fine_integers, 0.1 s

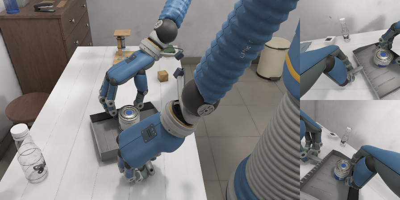R 817 117 814, 8 18 -98, 93 34 14, 44, tips 26 40 197, 37 110 199, 7 110 199, -22 111 194. L 743 322 795, -5 -34 -94, -94 -29 16, 17, tips 27 -51 198, 37 -94 200, 7 -94 199, -22 -90 194. Camera 714 853 1383, 1 -82 -58, -100 -1 -1
81701,11682,81372,-17614,-25418,-3026,4443,2601,3965,19747,3734,10966,19940,716,11030,19938,-2151,11057,19355,74334,32230,79496,22915,-16463,2303,1680,2680,-5126,19778,3673,-9394,19958,700,-9398,19918,-2235,-9021,19357

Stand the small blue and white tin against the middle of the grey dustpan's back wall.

80818,13962,80975,-17549,-25457,-3008,3587,2701,4771,19648,3684,10566,19890,716,10780,19888,-2248,10565,19355,74233,32240,79260,22877,-16383,2305,180,2945,-7784,18975,3676,-7945,19448,731,-8789,19703,-2117,-8771,19272
